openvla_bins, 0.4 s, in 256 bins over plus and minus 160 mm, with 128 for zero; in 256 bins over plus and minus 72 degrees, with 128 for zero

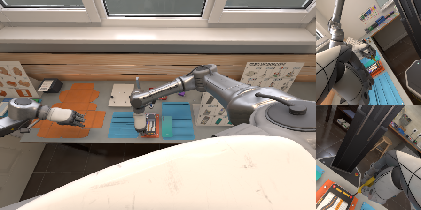R -85 156 734, 0 53 85, 5 84 -53, 4, tips 17 42 133, 26 62 135, 7 62 135, -11 36 73. L -409 109 625, 30 47 83, -95 15 26, 0, tips 23 -48 87, 19 -50 134, 6 -47 80, -11 -44 71. Base. Head -18 60. Camera 838, 0 -50 -87

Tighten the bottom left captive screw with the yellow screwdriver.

128 128 128 128 121 116 0 128 128 128 128 128 128 128 128 128 128 128 128 128 128 128 128 128 128 0 128 128 128 128 128 128 128 128 128 128 128 128 128 128 128 128 128
